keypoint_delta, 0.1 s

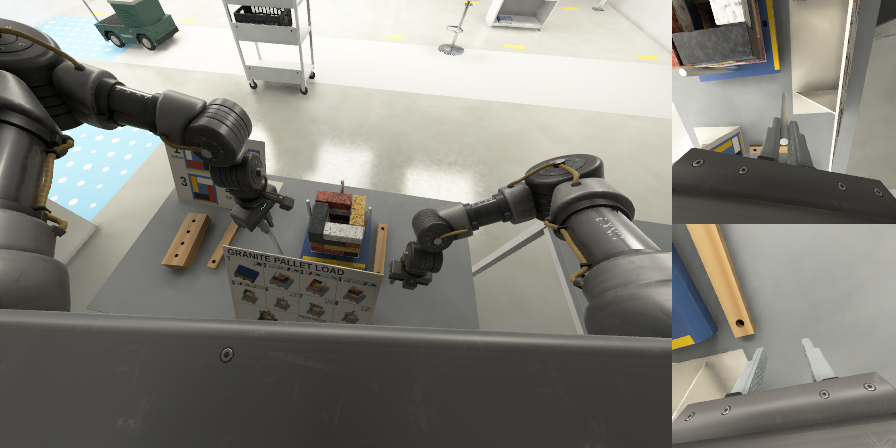R 212 718 214, 0 100 0, 98 0 -19, 50. L -185 517 306, 0 100 0, -47 0 -89, 11. Base. Camera 795, 0 86 52, 100 0 0

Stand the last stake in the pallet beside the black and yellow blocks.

R500499500 L556502502505500510495500491 B500500500
